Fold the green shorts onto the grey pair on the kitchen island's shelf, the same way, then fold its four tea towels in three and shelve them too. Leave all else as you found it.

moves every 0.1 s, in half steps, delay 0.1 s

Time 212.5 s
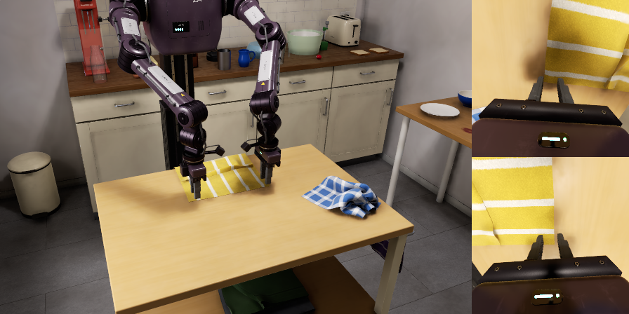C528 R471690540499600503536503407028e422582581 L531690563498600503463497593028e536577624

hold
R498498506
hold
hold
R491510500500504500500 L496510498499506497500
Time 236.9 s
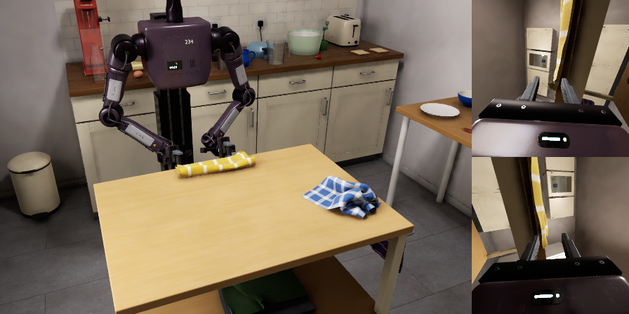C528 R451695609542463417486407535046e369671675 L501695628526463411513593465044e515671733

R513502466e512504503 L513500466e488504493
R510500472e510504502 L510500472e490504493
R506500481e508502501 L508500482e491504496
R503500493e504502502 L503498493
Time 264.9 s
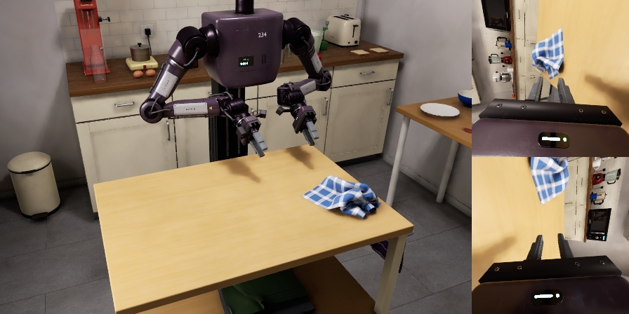C528 R530666568546551427521414453030e424648627 L579666590524550417481587546030e606642710

R516502483522492505500 L517500477517518507500e580442487
R516502483522492505500 L517500477517520505500e575438487
R515502487520494504500 L516502483515518505500e548454490
R512500488518494504503e524518541 L515504487515516505503e524478489
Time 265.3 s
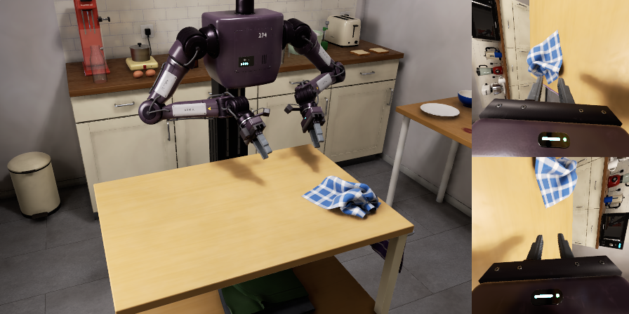C528 R534667564547563438527423442030e425647623 L583666585511560421484580558030e620632707

R512498488518494504500e563542586 L515504485515516505500e516494474
R512502488519492506500e611554610 L516504483517518505500e512506457
R511504485523492508500e651550603 L521506481519518506500
R512506481524492506500e677530579 L522506479521518507500
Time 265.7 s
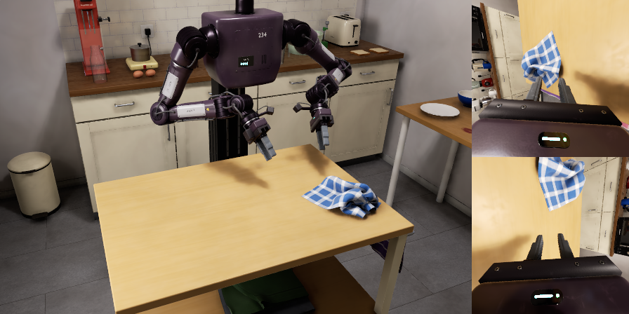C528 R536667561546574451533435432033e447657643 L587667580500569428489572569033e623632699

R513504484522492505500e671510548 L517504481519518506500
R509500493514494504500e607500516 L508500491514512504500
R502496501e538500493
Re508504482
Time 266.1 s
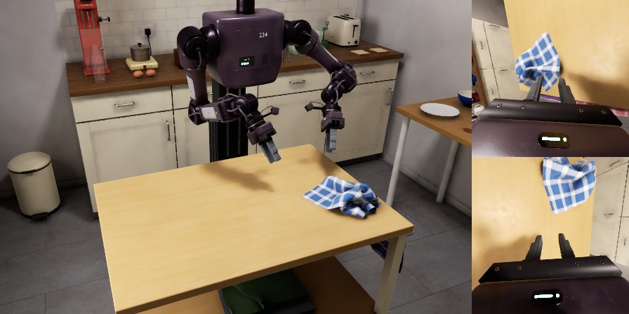C528 R539668558546580461537443427033e470658649 L590668577491576435493564576033e624633691

Re506504476
Re507504475 L497500501
Re507502475
Re507502475
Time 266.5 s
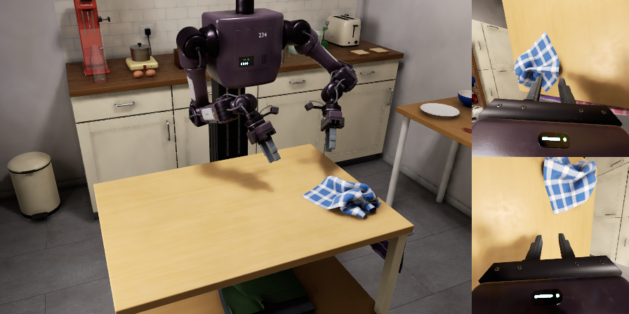C528 R538668559546580461537443427033e470659644 L590668578492576435494564576033e624633691

R499500502e504502471
Re502502466
Re499502462 L497498501
Re492500459
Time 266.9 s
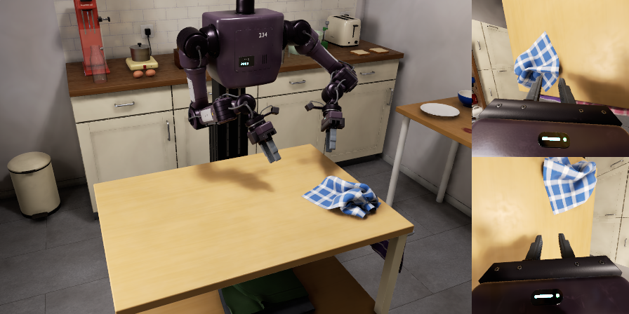C528 R538668559546580461537443427033e469660636 L590668578491576435494564576033e624633691

Re482500455
Re470498448
Re458494440
Re447488436
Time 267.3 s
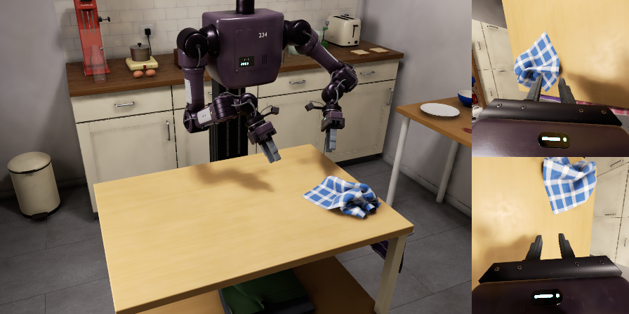C528 R539668559546580461537443427033e462659625 L590668578491576435494564576033e624633691

Re442482433
Re441476431
Re441468431
Re444462432
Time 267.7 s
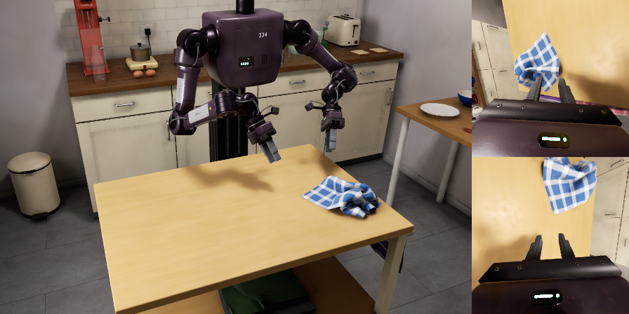C528 R538668558546580461537443427033e449654611 L590668578491576435494564576033e624633691

Re448456434
Re452452435
Re459448439
Re465446441
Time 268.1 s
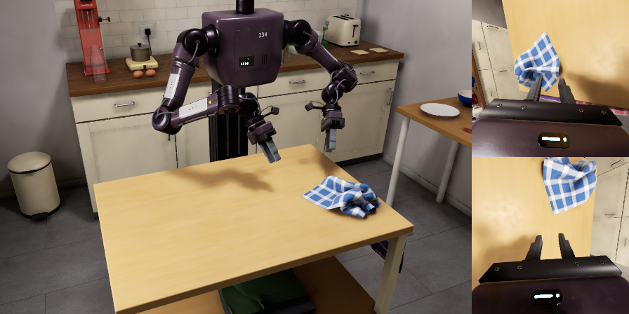C528 R539668558546580461537443427033e438643597 L589668578492576435494564576033e624633691

Re469442445
Re475442448
Re481442453
R501500498506498501500e500456461 L504500495504506502500
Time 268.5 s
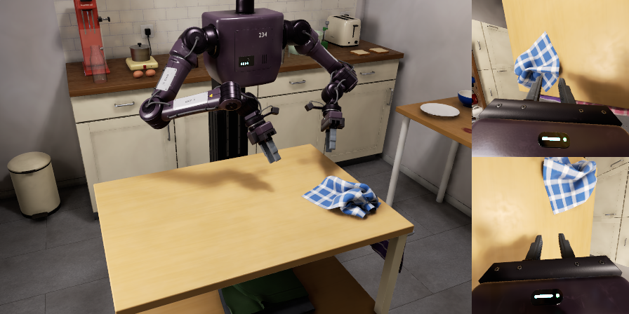C528 R538668558546580461537443427033e432630585 L589668578492576436494564576033e624633691

R511502490518494504500e528480466 L513502484513514506500
R518506484525490507500e545490467 L521504476519520506500
R522506485527490508500e546482464 L523506473521522507500e516478424
R523506486525492509500e547472462 L522508475522522505500e521466422
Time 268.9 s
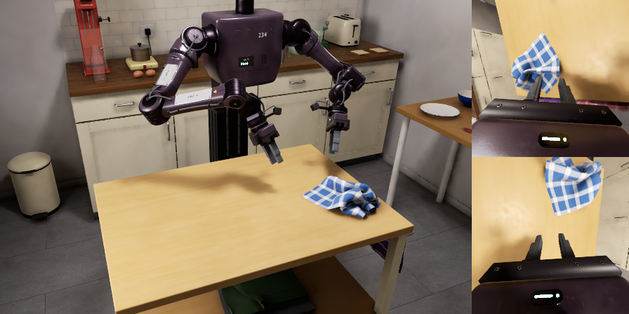C528 R541669556545586475543455422033e440626578 L593669573482582445500556583033e626631678

R526506485519492511500e552470461 L525508478524520500500e515462419
R529510484517490512500e557470464 L525510478524520495500e509460414
R532512486515490511500e562468468 L525512478525520493500e504456415
R534514487515490511500e566468470 L524514475525518493500e501446413
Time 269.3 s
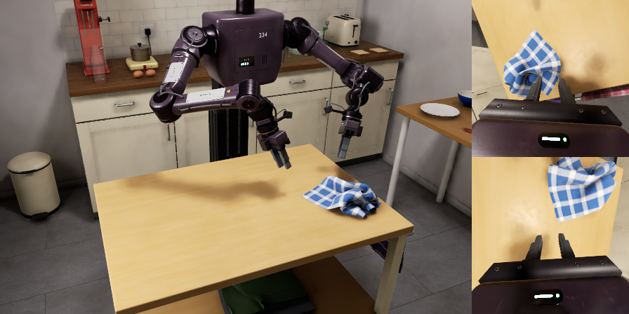C528 R548672552539592491551471419033e452619570 L599672568475590464514540591033e628622661

R536514487512490512500e570466474 L524514475525518493500e498432414
R538516488512490512500e574464480 L525516478523518493500e492424414
R537516490512492512500e577462483 L525516478523518493500e478422410
R533514490512492512500e579462489 L524516480523518493500e461426404
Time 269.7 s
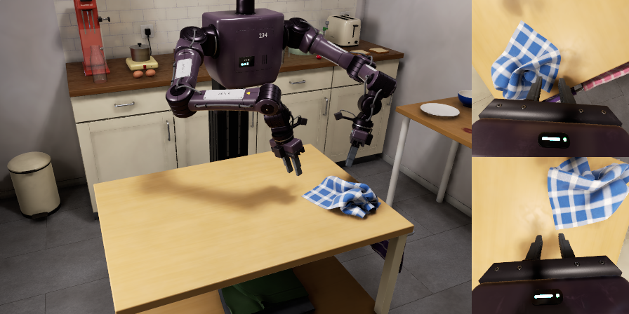C528 R558676549529596505560486421033e467611565 L605676561476596488531519593033e627606642

R530514491515490511500e583462495 L522516484525518493500e437432399
R525516493511492509500e578466501 L522516485520516494500e423448406
R520518494508494508500e564474508 L519516486514512493500e416474422
R517518496505496504500e557482510 L513524495512508497500e399494426
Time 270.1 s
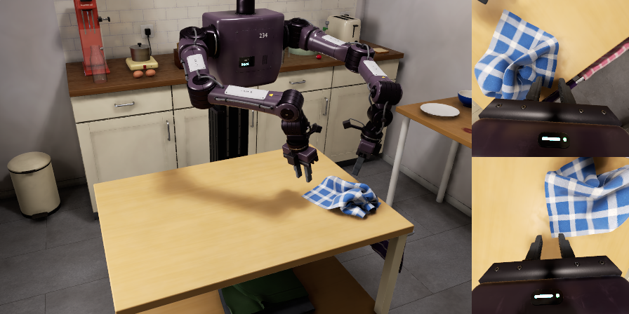C528 R563679547522597515565497424033e482604565 L610680557479598505542505591033e613595624

R514522497503498503500e549490513 L509524495508504497500
R507530499e535494511 L506520492500502496500
R500530500e521498507 L499526502
R497516501 Le492510499
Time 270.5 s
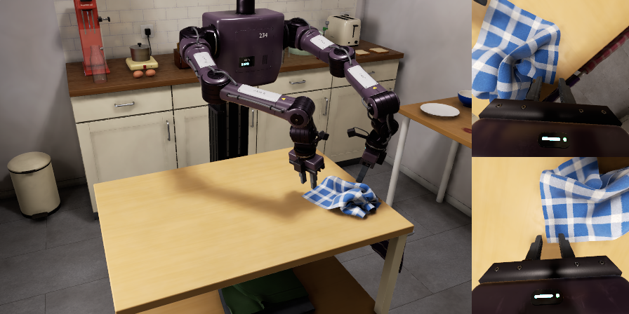C528 R566686545519597517566500425033e489603566 L612686555481598510545500589033e596598614

L497504512
hold
hold
hold
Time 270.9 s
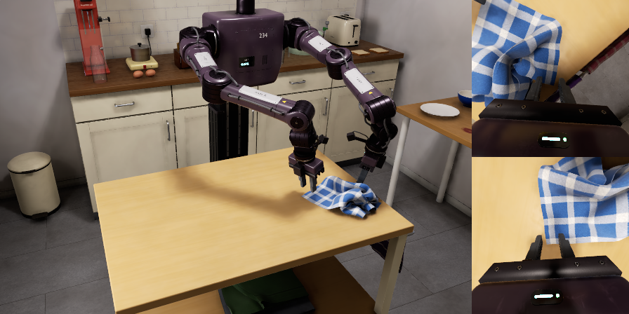C528 R566687545519597517566500425033e489603566 L612687555481598510545500589033e597598615

hold
R496498505
hold
R496498505
hold
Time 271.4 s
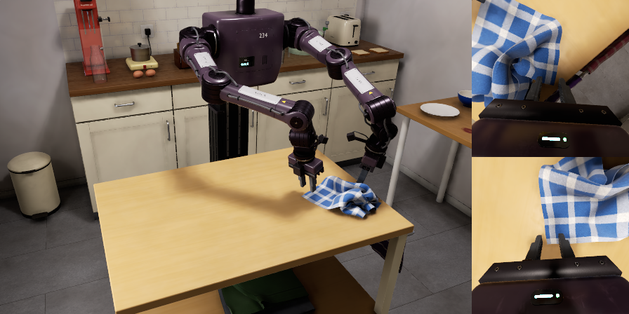C528 R566687546519597517566500425033e488603566 L612687555481598510545500590033e597598615

hold
R498510504 L493508512
R497522503e517504505 L489518515500502500500
R497528501e520500509 L487522516e514506508
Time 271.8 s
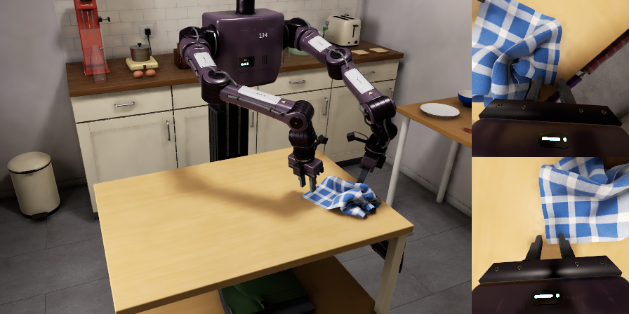C528 R566690546519597517566500425033e489604567 L612690555481598510545500589033e597599615

R498522499500500500500e521500507 L487520514499502497500e519504511
R499512502 L492510514
R497502503
hold
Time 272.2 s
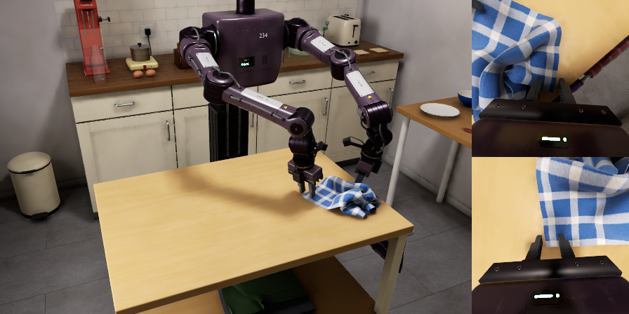C528 R566693545519597517566501425033e490604567 L611693556482598510546499589033e602599617

hold
hold
hold
R498500504 L496498509
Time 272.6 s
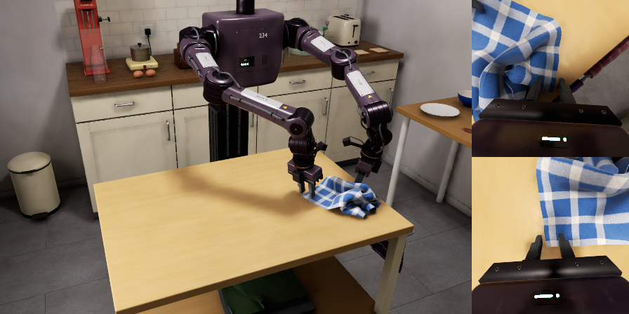C528 R566693545519597517566500425033e490604567 L610693556482598510546499589033e602599617

R498504504 L496500509
R497506503 L496502509
R497508503 L497502507
hold
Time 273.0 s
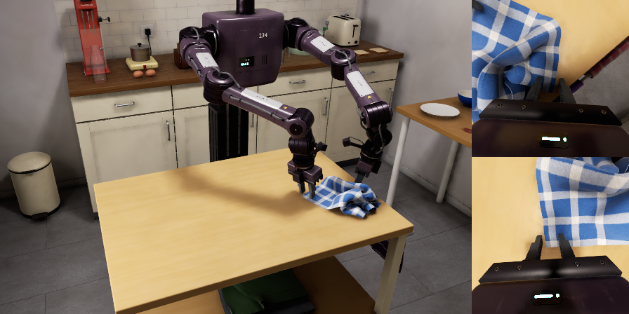C528 R566693545519597517566500425033e490604567 L610693557482598510546500589033e601599617

R497506503 L497502507
R497506503502500501497 L497502507500500500496
L497502507
R497506503502500501492 L497504507500500500492
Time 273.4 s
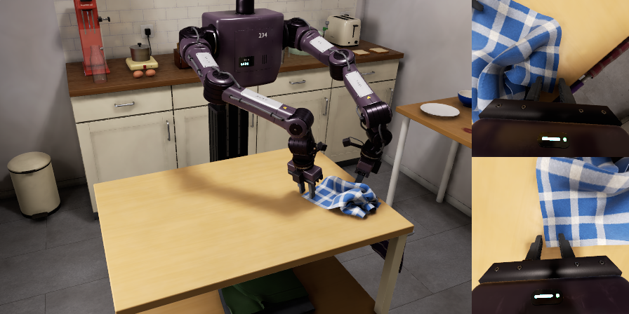C528 R566693545520597517566500425033e490604567 L610693556482598509546500589033e600600617

hold
hold
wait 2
R496504505 L498502510
R496506505499500502496 L498502510503500499496
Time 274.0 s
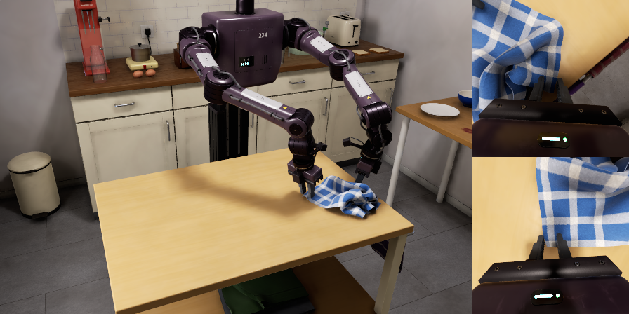C528 R566693545520596518566500425025e490604567 L610693556482598509546500589025e601600617

hold
L495504511500500500497
R496504505502500501500
hold
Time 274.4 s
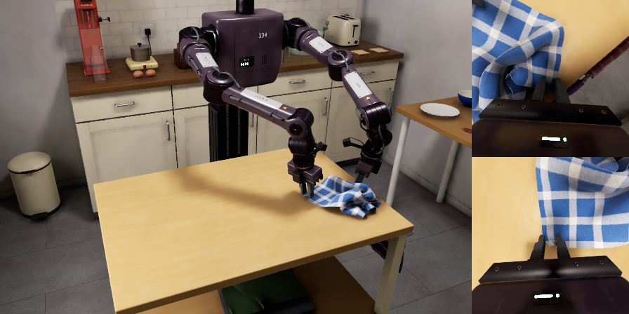C528 R566693545520597517566500425021e490604567 L610693556482598509546500589019e601600617

R496506505 L496502509
hold
hold
hold
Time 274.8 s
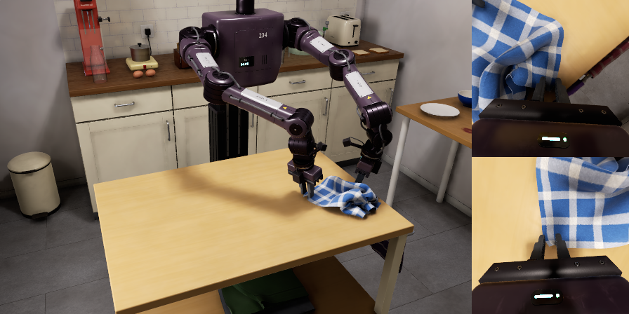C528 R566693545520597517567500425021e490604567 L610693556482598509546500589019e600600617

L496504509
hold
hold
hold
hold
hold
hold
hold
hold
hold
hold
L496502509
hold
L496504509
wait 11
L496502509
hold
L496504509
hold
hold
hold
hold
R496508505
hold
R496506505
hold
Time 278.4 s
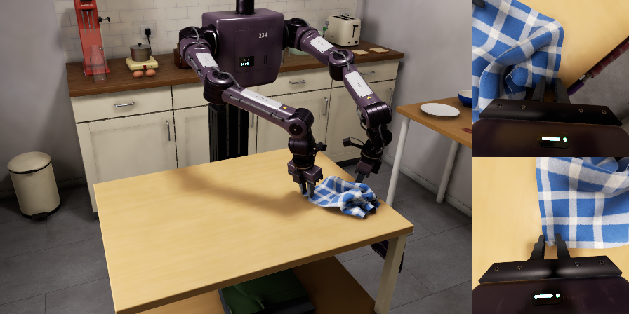C528 R566693545520597517567500425021e490604567 L610693556482598509546500589019e600600617

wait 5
R496506505502500501495 L496502509500500500497
hold
L496504509
hold
hold
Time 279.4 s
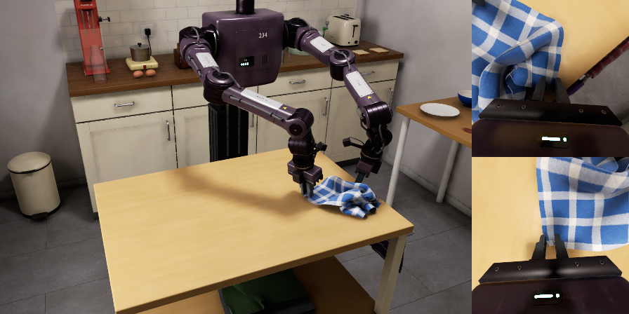C528 R566693545520596518567500425017e490604567 L610693556482598509546500589018e601600617

hold
R496506505499502502495 L496504509503500499495
hold
hold
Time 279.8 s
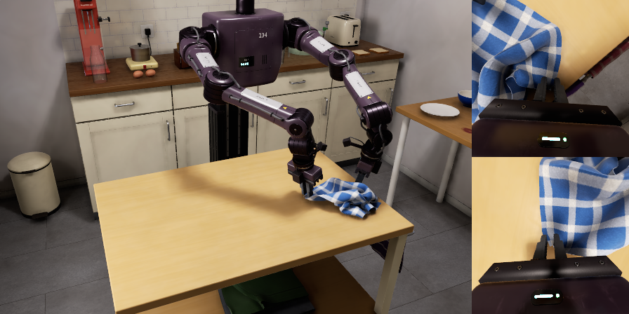C528 R566693546520597517566500425013e490604567 L610693556482598510546499589014e598600616

L495504511
R496506505502500501496 L495504511500500500495
R496506505502500501504
hold
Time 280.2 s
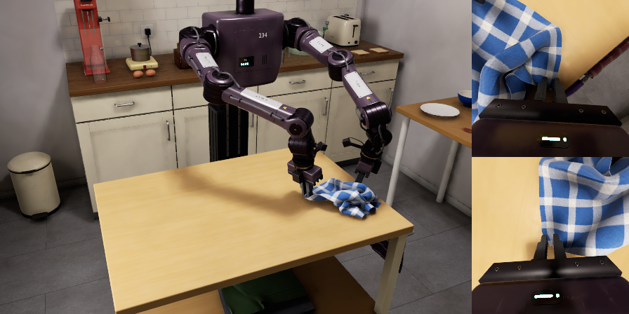C528 R566693546520596518566500425011e490604567 L610693556482598510546500589012e600600616

L495502511
R496506505500500500490 L495502511500500500494
hold
L496504509501500503495
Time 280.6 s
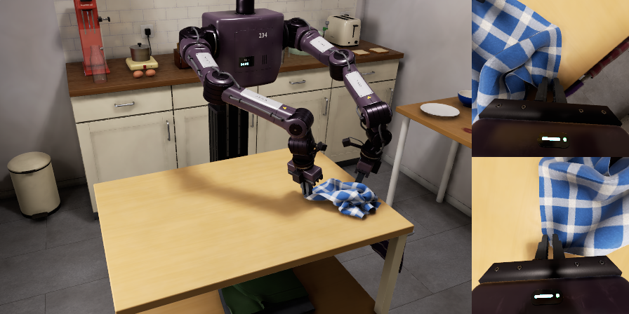C528 R566693546520596518566500425008e490604567 L610693556483598510546500589010e601600617

L496502509502500501495
L496504509500500500500
hold
hold
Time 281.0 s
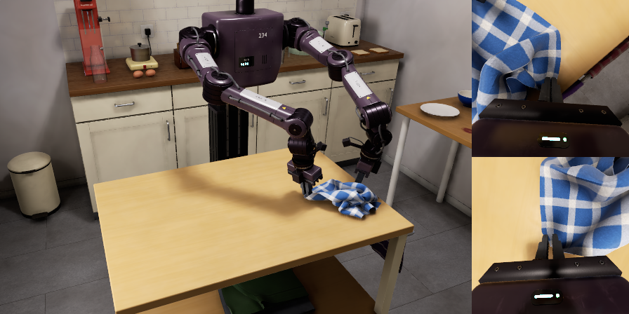C528 R566693546520596518566500425008e490604567 L610693556482598510546500589001e600600616

L496502509
hold
L496504509
hold
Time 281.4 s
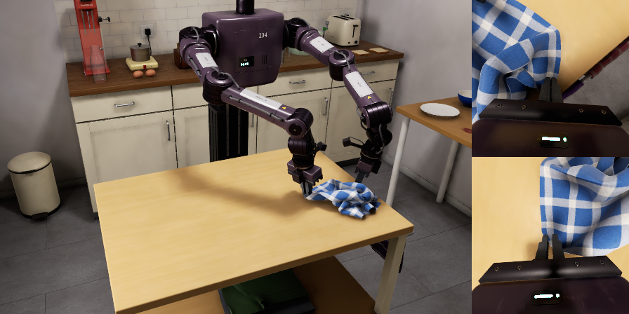C528 R566693546520596518566500425008e490604567 L610693556482598510546500589001e600600617

hold
R496492505 L495490511
R495478507 L495476511e526478509
R498468506 L497466512e530468511
R497468507 L494466513e521470507
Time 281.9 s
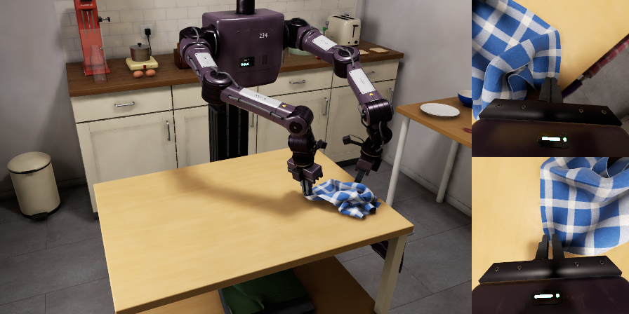C528 R566690546519596518566500425007e488603566 L610689557482598510546500589001e606595619

R495480507 L495478511
hold
R497498501
hold
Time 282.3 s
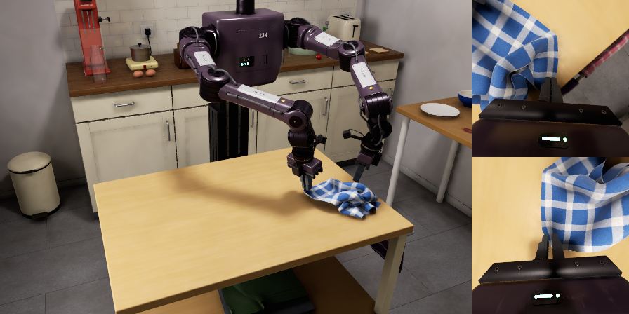C528 R565687546520596518566501425007e487602566 L610687558482598510546500589001e609593620

hold
L498496506
L498496506498500499527
L497502503497502497500
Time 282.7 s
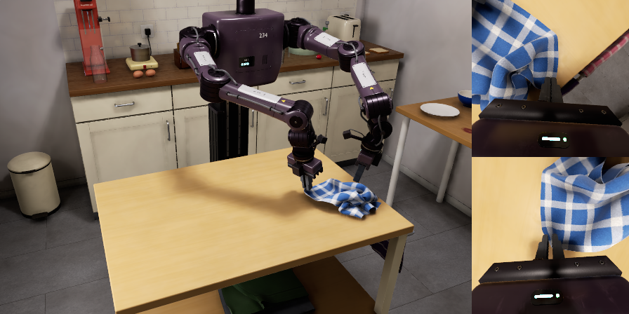C528 R565687546520596518566500425007e487602566 L610687558482598509546500589001e609592621

L496506500496506494500
L494510499496508494500
L496514498495506491500
L497518501498504495500
